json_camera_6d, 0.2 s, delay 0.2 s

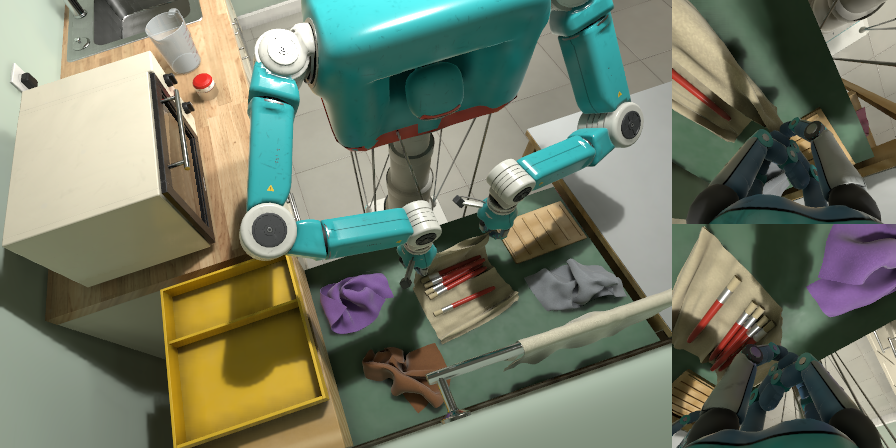R 190 98 960, 14 46 88, -40 -78 48, 0, tips 0 -3 120, -17 0 78, 0 8 122, 11 0 101. L 376 15 983, 15 46 88, -46 -75 47, 0, tips 0 3 119, -18 0 77, 0 -9 123, 11 0 98. Base. Camera 1773, -14 -46 -88
{"right": {"position": [0.190, 0.098, 0.960], "rotation": [-0.905, 0.419, -0.076, -0.402, -0.782, 0.477], "gripper": 0.000, "thumb": [0.000, -0.003, 0.120], "index": [-0.017, 0.000, 0.078], "middle": [0.000, 0.008, 0.122], "ring": [0.011, 0.000, 0.101]}, "left": {"position": [0.376, 0.015, 0.983], "rotation": [-0.877, 0.470, -0.101, -0.458, -0.753, 0.473], "gripper": 0.000, "thumb": [0.000, 0.003, 0.119], "index": [-0.018, 0.000, 0.077], "middle": [0.000, -0.009, 0.123], "ring": [0.011, 0.000, 0.098]}, "base": [0.000, 0.000, 0.000]}

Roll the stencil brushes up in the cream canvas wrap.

{"right": {"position": [0.183, 0.086, 0.990], "rotation": [-0.905, 0.419, -0.076, -0.402, -0.782, 0.476], "gripper": 0.000, "thumb": [0.000, 0.002, 0.116], "index": [-0.018, 0.000, 0.079], "middle": [0.000, 0.001, 0.119], "ring": [0.014, 0.000, 0.098]}, "left": {"position": [0.373, 0.005, 1.010], "rotation": [-0.877, 0.470, -0.102, -0.459, -0.752, 0.473], "gripper": 0.000, "thumb": [0.000, -0.001, 0.116], "index": [-0.017, 0.000, 0.079], "middle": [0.000, -0.002, 0.119], "ring": [0.015, 0.000, 0.093]}, "base": [0.000, 0.000, 0.001]}
